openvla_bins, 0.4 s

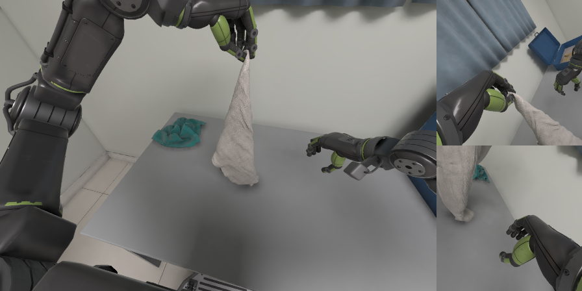R 308 47 489, 4 55 83, -35 -77 53, 45, tips 15 17 124, 21 77 125, 4 77 125, -12 77 122, -28 80 109. L 54 -190 333, 47 41 78, -74 66 9, 0, tips 16 -45 122, 24 -57 126, 4 -56 124, -12 -51 122, -28 -53 109. Base. Head 13 45. Camera 1338, 0 -70 -71

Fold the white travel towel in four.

128 128 128 128 128 128 121 128 128 128 128 128 128 128 128 128 128 128 128 128 128 128 129 128 128 128 128 128 0 128 128 128 128 128 128 128 128 128 128 128 128 128 128 128 128 128 128 128 128
